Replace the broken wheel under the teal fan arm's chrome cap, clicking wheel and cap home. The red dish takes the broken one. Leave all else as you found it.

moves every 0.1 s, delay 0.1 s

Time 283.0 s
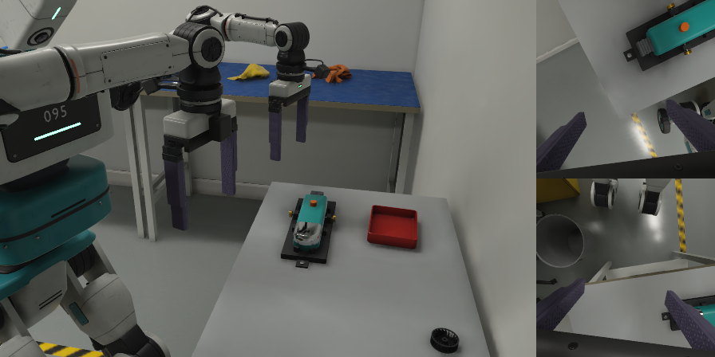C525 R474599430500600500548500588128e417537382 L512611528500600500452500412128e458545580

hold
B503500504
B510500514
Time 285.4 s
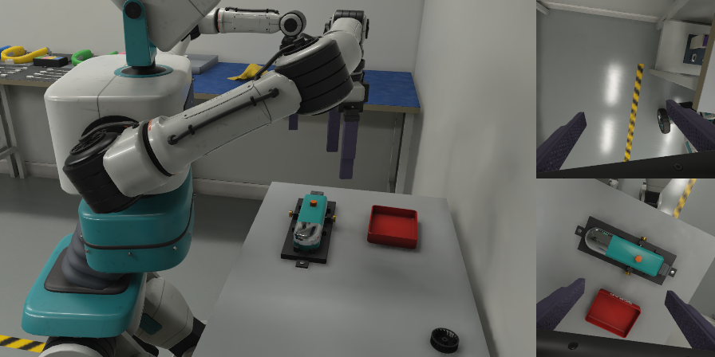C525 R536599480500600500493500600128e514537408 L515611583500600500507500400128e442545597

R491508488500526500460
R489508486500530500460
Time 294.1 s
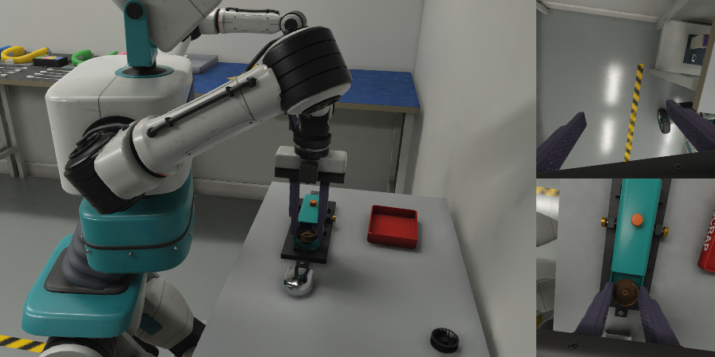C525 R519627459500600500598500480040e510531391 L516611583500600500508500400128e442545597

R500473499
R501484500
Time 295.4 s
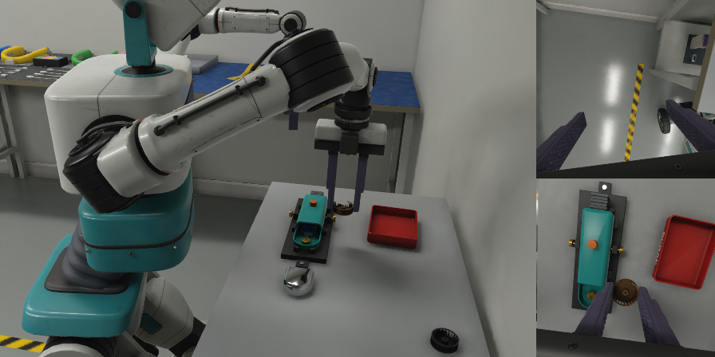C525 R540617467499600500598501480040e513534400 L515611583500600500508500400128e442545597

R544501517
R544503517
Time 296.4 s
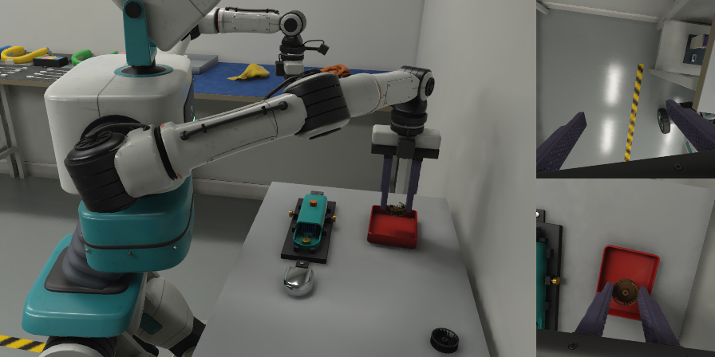C525 R568624478500600500598500480040e517551423 L515611583500600500508500400128e442545597

R500515500
R500519500
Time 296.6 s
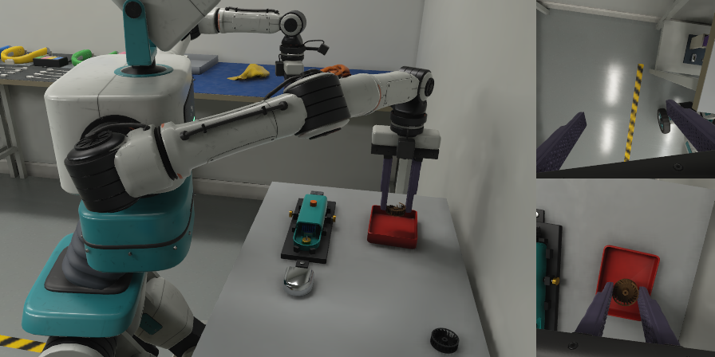C525 R568625478500600500598500480040e517552423 L515611583500600500508500400128e442545597

R500519500
R500516500
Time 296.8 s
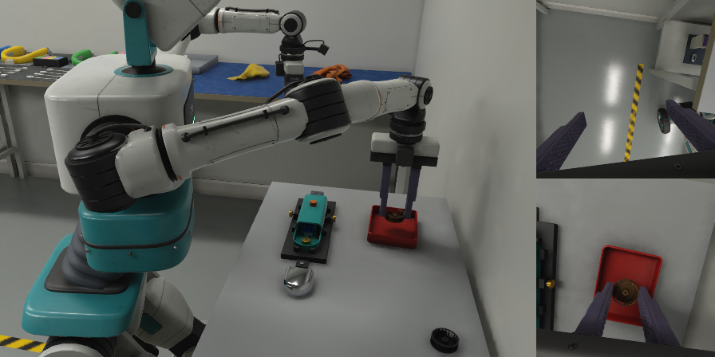C525 R568629478500600500598500480040e518554423 L515611583500600500508500400128e442545597

R500513500500500500517
R500508500
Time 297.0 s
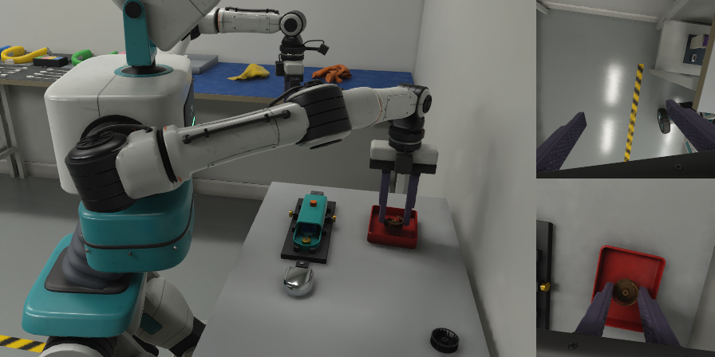C525 R568633479500600500598500480040e518556423 L515611583500600500508500400128e442545597

R500503500
hold
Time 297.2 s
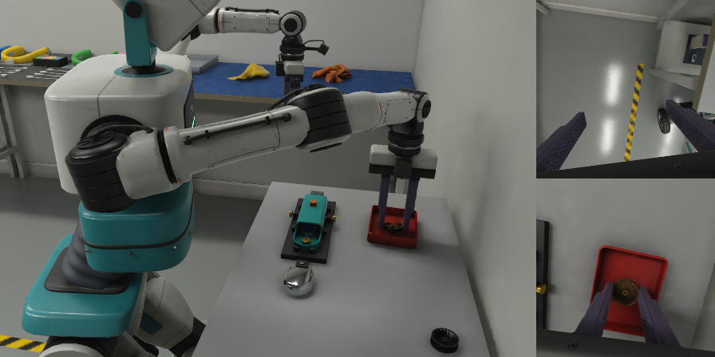C525 R568635478500600500598500480040e518557423 L515611583500600500508500400128e442545597

hold
hold
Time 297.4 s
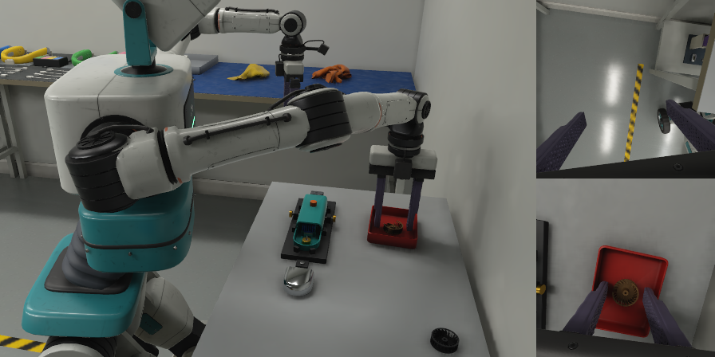C525 R568635478500600500598500480057e518557423 L515611583500600500508500400128e442545597

R500497500
R500486500
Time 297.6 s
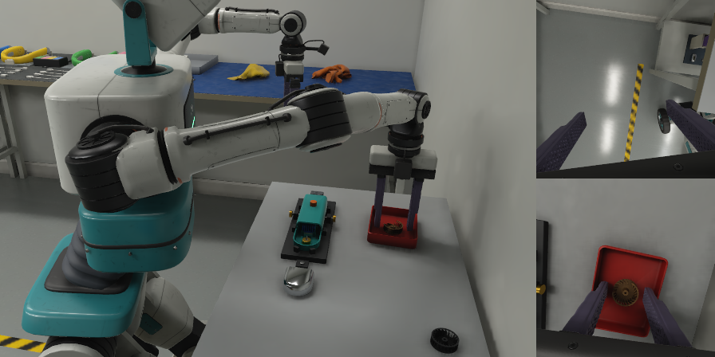C525 R568635478500600500598500480057e518557423 L515611583500600500508500400128e442545597

R500473500
R500459500
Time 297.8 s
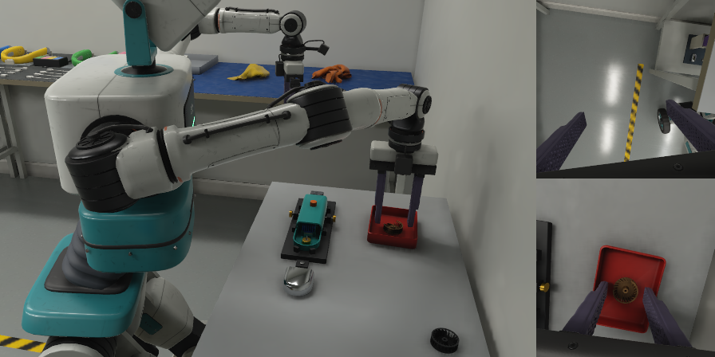C525 R568631478500600500598500480057e518555423 L515611583500600500508500400128e442545597

R499452498
R496455488e494472489
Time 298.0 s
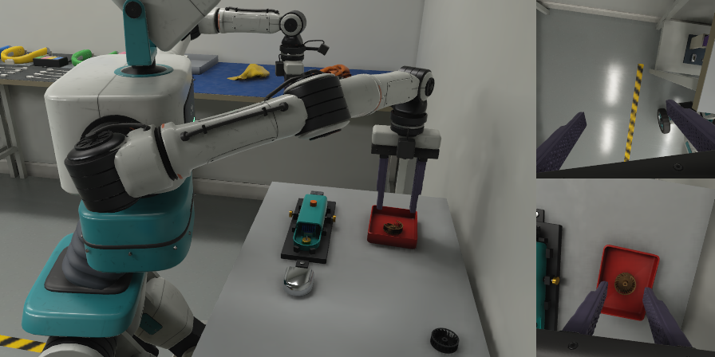C525 R568621478500600500598500480057e517551423 L515611583500600500508500400128e442545597

R493465474
R490480461
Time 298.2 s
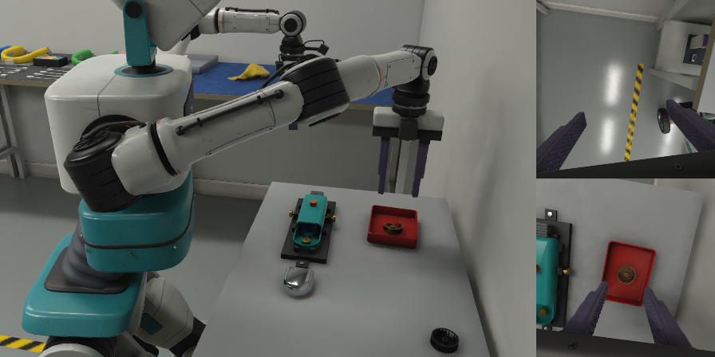C525 R567612475500600500598500480057e516545421 L515611583500600500508500400128e442545597

R487494453
R486500449
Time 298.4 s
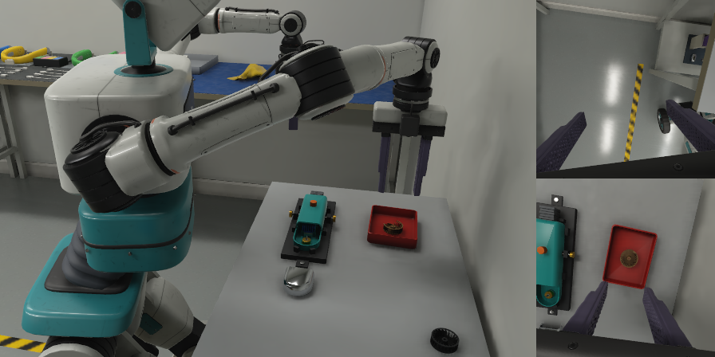C525 R564608466500600500598500480057e515540412 L515611583500600500508500400128e442545597

R486500448
R486500449
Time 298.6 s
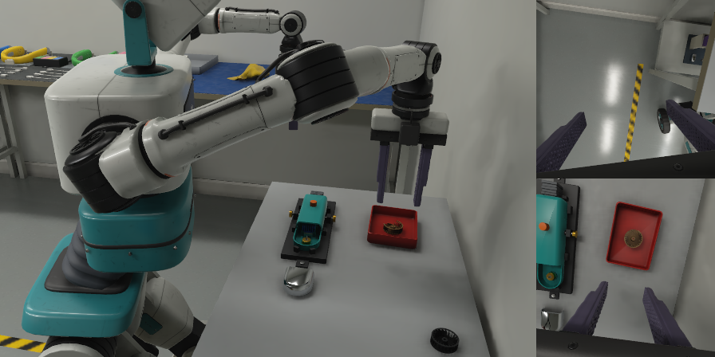C525 R561609454501600500598499480057e514537399 L515611583500600500508500400128e442545597

R486501449e485494454
R487500449e482495456
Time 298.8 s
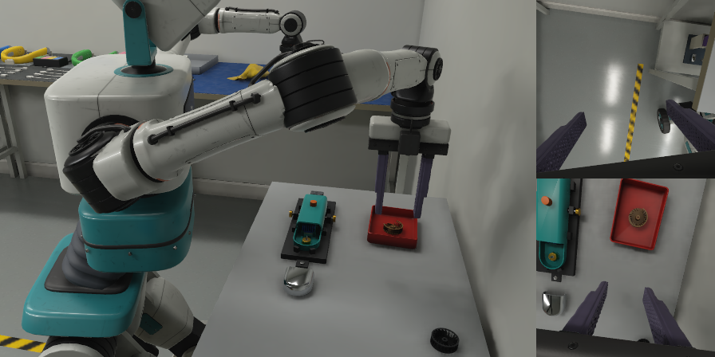C525 R558609443501600500598500480057e512535387 L515611583500600500508500400128e442545597

R486500449e480499456
R486500449e479502458
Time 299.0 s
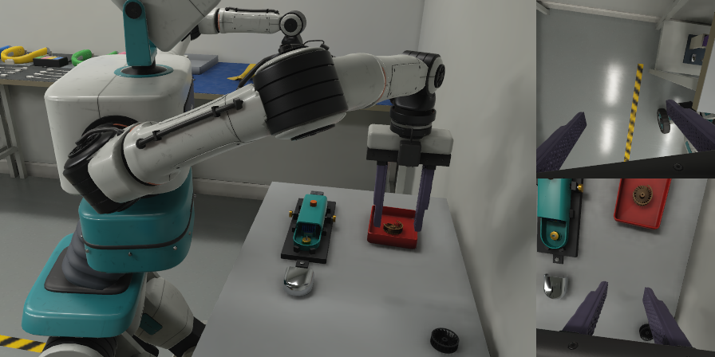C525 R556609432501600501598500480057e508534377 L515611583500600500508500400128e442545597

R486500449e477504460
R487499450e475506462
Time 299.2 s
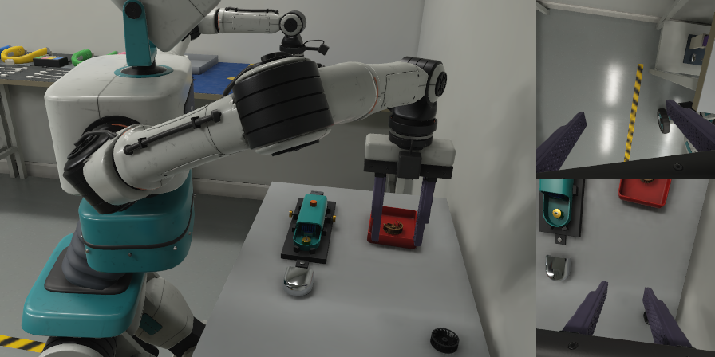C525 R553609421500600501598500480057e503535367 L515611583500600500508500400128e442545597

R487500451e475508465
R489500459
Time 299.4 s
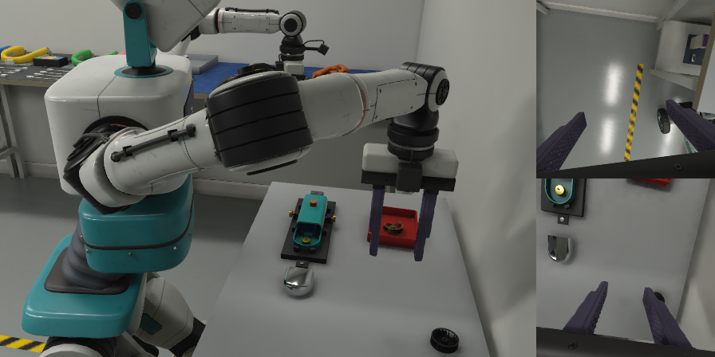C525 R550609410500600501598500480057e497536358 L515611583500600500508500400128e442545597

R492500470
R496501484
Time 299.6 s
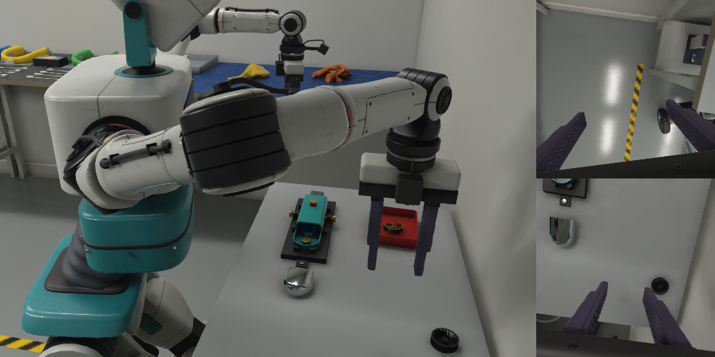C525 R547609401500600501598500480057e492538352 L515611583500600500508500400128e442545597

hold
hold
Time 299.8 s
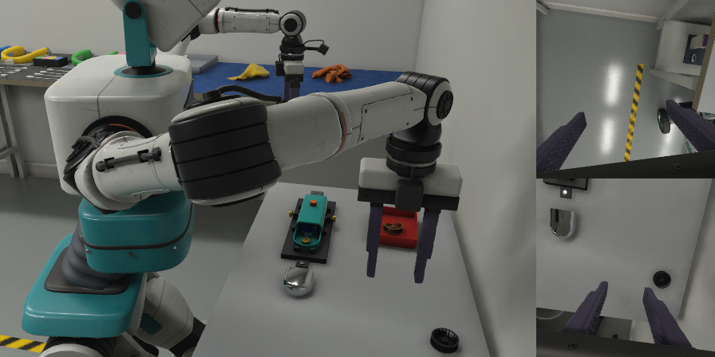C525 R547609399500600500598500480057e490539349 L515611583500600500508500400128e442545597

hold
R511509498
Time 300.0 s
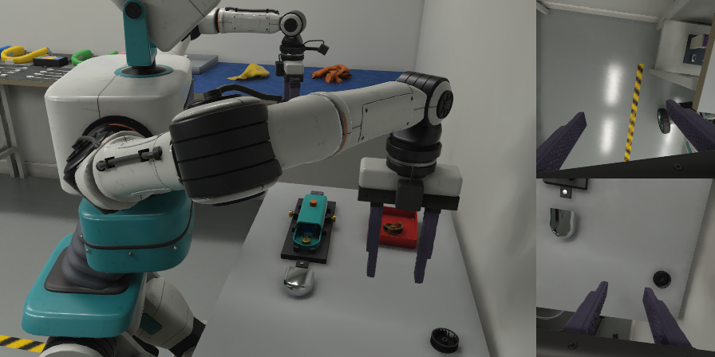C525 R547609399500600500598500480057e490539349 L515611583500600500508500400128e442545597

R522518496
R526523495
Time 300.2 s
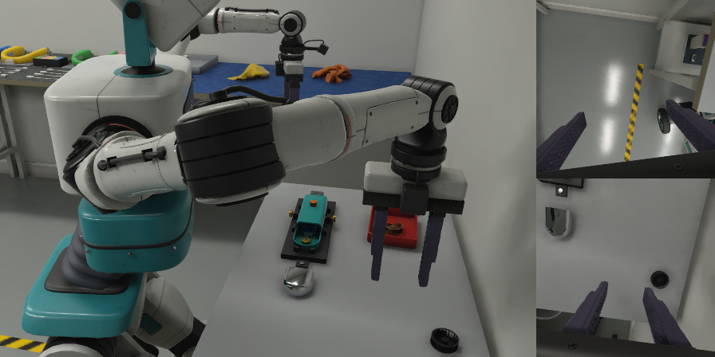C525 R550611398500600500598500480057e491540350 L515611583500600500508500400128e442545597

R526523495
R526522495
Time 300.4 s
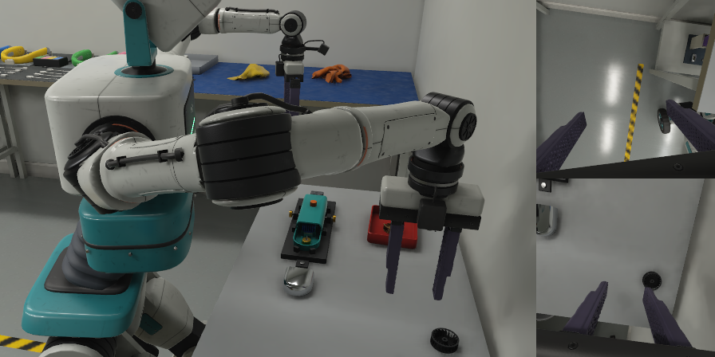C525 R556616397499600500598501480057e495542352 L515611583500600500508500400128e442545597

R526522496
R524520496e514507513
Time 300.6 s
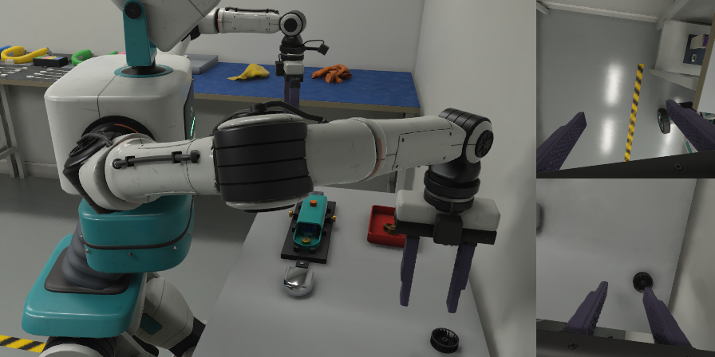C525 R561621396499600500598501480057e499544354 L515611583500600500508500400128e442545597

R521517496
R512510498
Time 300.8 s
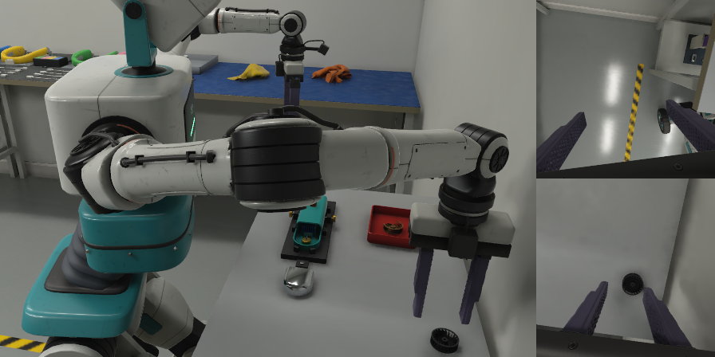C525 R566626395499600500598501480057e502546358 L515611583500600500508500400128e442545597

hold
R501500500
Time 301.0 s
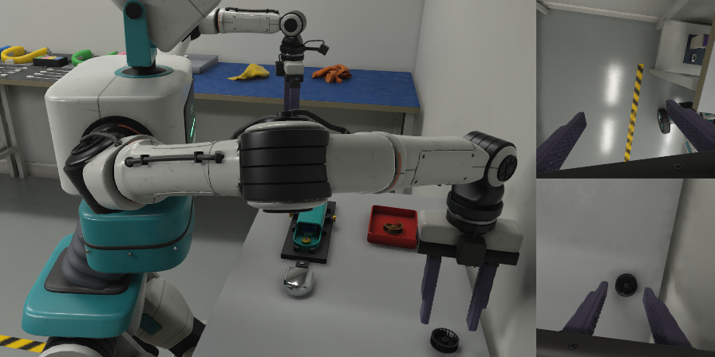C525 R568627395499600500598501480057e504547359 L516611583500600500508500400128e442545597

hold
R500502500
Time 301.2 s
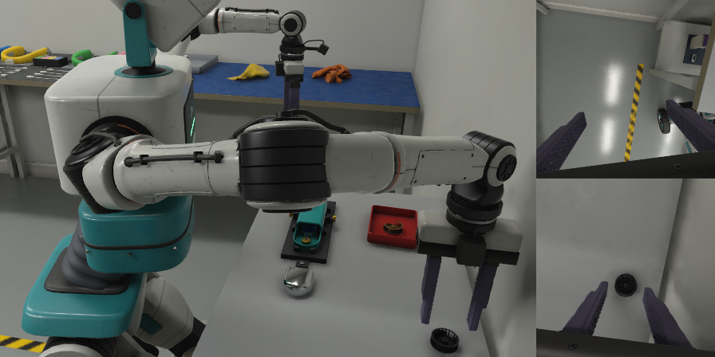C525 R569627395500600500598500480057e504547359 L515611583500600500508500400128e442545597

R500511500
R500520499
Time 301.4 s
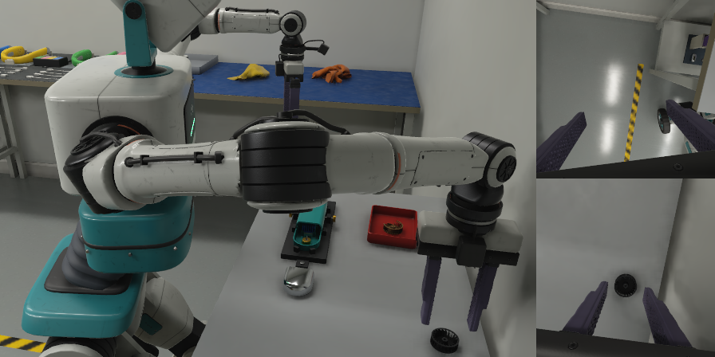C525 R569628395500600500598500480057e504547359 L515611583500600500508500400128e442545597

R500521499
R500515500
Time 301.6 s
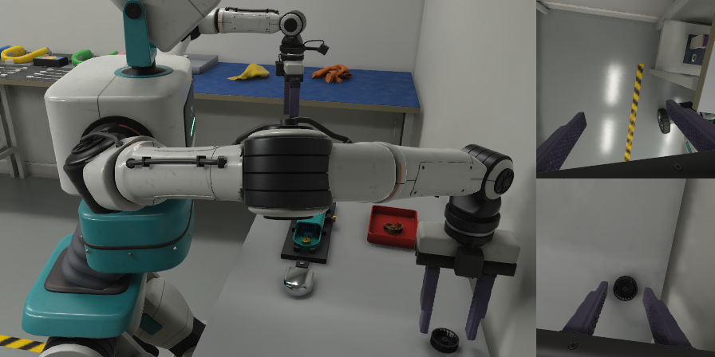C525 R569633395500600500598500480057e504549359 L515611583500600500508500400128e442545597

R500508500
hold
